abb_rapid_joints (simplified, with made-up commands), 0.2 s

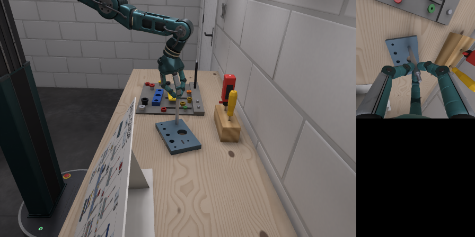R joints 16 60 23 0 -109 1, 615 -159 159, 24 -8 -97, 92 -29 25, 8, tips 0 -11 152, 11 7 152, -11 6 152. Torso joints 831. Base. Camera 566 -1008 547, 6 86 -51, 100 -4 4
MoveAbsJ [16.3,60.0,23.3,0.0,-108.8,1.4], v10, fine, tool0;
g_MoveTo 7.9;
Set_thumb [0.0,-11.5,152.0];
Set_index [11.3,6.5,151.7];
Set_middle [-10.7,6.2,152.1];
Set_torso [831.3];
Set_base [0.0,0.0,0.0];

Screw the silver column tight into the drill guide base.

MoveAbsJ [17.0,59.0,25.7,12.9,-106.5,31.3], v300, fine, tool0;
g_MoveTo 0.0;
Set_thumb [0.0,3.8,143.7];
Set_index [-7.1,-3.9,139.5];
Set_middle [8.9,-5.1,138.9];
Set_base [-0.1,0.0,0.0];
